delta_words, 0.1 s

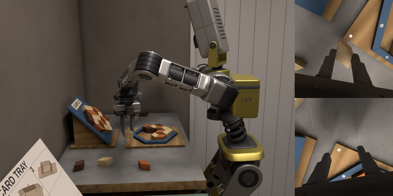R -96 455 1561, -4 100 6, 77 0 63, 54. L -98 438 1275, -1 100 0, 92 1 38, 32. Base. Camera 538, -1 23 97, 100 2 0

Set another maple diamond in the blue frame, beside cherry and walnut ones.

R left 29 up 1 away 27 tipaway 1 ccw 2 tipleft 1 L right 19 up 2 away 25 cw 8 close 3 B500500500
